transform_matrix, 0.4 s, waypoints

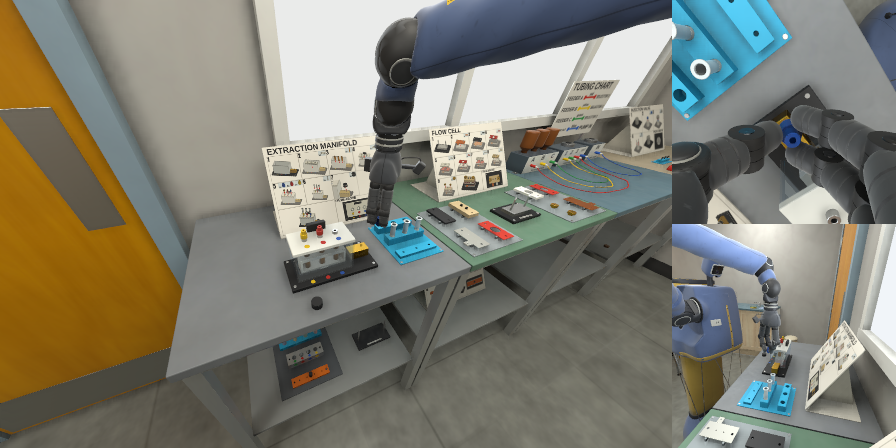R 649 -133 1051, 0 0 -100, -94 34 0, 4, tips 0 -13 176, 15 15 178, -15 12 177. Base. Head -1 34. Camera 144 -7 1377, 82 -2 -57, -2 -100 0
matrix: -0.339 -0.941 -0.001 0.649 -0.941 0.339 0.000 -0.133 0.001 0.001 -1.000 1.051; gripper: 0.004; thumb: 0.000 -0.013 0.176; index: 0.015 0.015 0.178; middle: -0.015 0.012 0.177
base: 0.000 0.000 0.000
head: -0.023 0.599

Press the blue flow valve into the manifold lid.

matrix: 0.102 -0.995 -0.009 0.638 -0.995 -0.102 0.004 -0.054 -0.005 0.009 -1.000 1.081; gripper: 0.000; thumb: 0.000 -0.003 0.173; index: 0.015 0.005 0.175; middle: -0.015 0.006 0.175
head: -0.022 0.599
